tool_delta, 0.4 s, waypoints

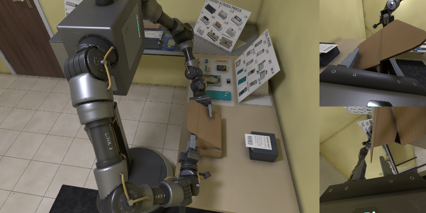R 95 816 545, 17 4 98, -26 97 0, 40. L 170 868 723, -2 15 -99, -96 26 6, 77. Base. Camera 981, -4 73 68, 100 5 0

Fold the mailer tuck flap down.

R492494505505499539496 L500500500500500500499 B500500500
